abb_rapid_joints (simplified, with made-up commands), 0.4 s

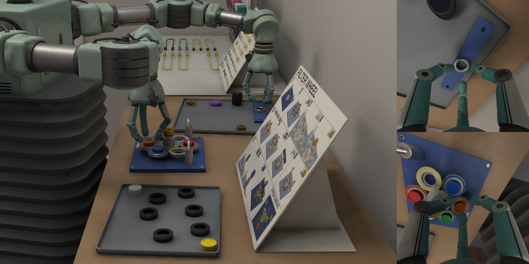R joints 91 18 -92 123 -125 106 73, 364 -25 69, 1 0 -100, -100 3 -1, 37, tips 0 -26 146, 23 13 147, -23 13 146. L joints 93 40 -103 49 -112 100 44, 622 423 58, 0 0 -100, 40 92 0, 37, tips 0 27 147, 23 -13 146, -22 -13 146. Torso joints 338. Base. Camera 753 -1381 573, -17 93 -33, 98 19 1
T_ROB_R: MoveAbsJ [91.2,18.4,-92.4,122.8,-124.7,106.4,72.6], v10, fine, tool0;
T_ROB_R: g_MoveTo 36.5;
T_ROB_R: Set_thumb [0.0,-26.3,146.2];
T_ROB_R: Set_index [22.6,12.9,147.0];
T_ROB_R: Set_middle [-23.1,13.0,146.3];
T_ROB_L: MoveAbsJ [93.5,40.4,-102.9,49.3,-112.0,100.1,43.7], v10, fine, tool0;
T_ROB_L: g_MoveTo 36.6;
T_ROB_L: Set_thumb [0.0,26.6,146.8];
T_ROB_L: Set_index [22.7,-13.4,146.3];
T_ROB_L: Set_middle [-22.4,-13.1,146.2];
Set_torso [338.2];
Set_base [0.0,0.0,0.0];

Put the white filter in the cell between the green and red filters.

T_ROB_R: MoveAbsJ [99.0,30.1,-100.7,127.3,-117.4,96.4,17.5], v200, fine, tool0;
T_ROB_R: g_MoveTo 36.2;
T_ROB_R: Set_thumb [0.0,-25.8,146.4];
T_ROB_R: Set_index [22.4,12.8,147.1];
T_ROB_R: Set_middle [-23.2,13.3,146.9];
T_ROB_L: MoveAbsJ [93.5,40.4,-102.9,49.3,-111.9,100.1,43.7], v10, fine, tool0;
T_ROB_L: g_MoveTo 36.8;
T_ROB_L: Set_thumb [0.0,26.8,146.9];
T_ROB_L: Set_index [22.3,-13.5,146.4];
T_ROB_L: Set_middle [-22.1,-13.2,146.1];
Set_base [0.2,0.0,0.0];
